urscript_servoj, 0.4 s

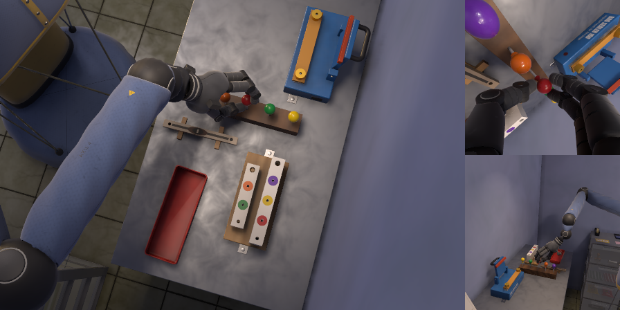R joints 104 15 -109 123 -51 -33 119, 665 189 895, 48 43 -77, 16 82 55, 18, tips 0 -20 176, 15 20 178, -15 19 178. Torso joints 609. Base. Camera 871 -127 2225, -11 14 -98, 81 59 -1
servoj([1.8122, 0.2647, -1.9096, 2.1546, -0.8865, -0.5803, 2.0776])
rq_move(226)
set_thumb([0.000, -0.020, 0.176])
set_index([0.015, 0.020, 0.178])
set_middle([-0.015, 0.019, 0.178])
set_torso([0.609])
set_base([0.000, 0.000, 0.0000])

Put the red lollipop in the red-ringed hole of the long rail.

servoj([1.8498, 0.2686, -1.8869, 2.1621, -0.9102, -0.5397, 2.1040])
rq_move(250)
set_thumb([0.000, -0.012, 0.173])
set_index([0.015, 0.013, 0.176])
set_middle([-0.015, 0.014, 0.176])
set_torso([0.610])
set_base([0.000, 0.000, -0.0002])
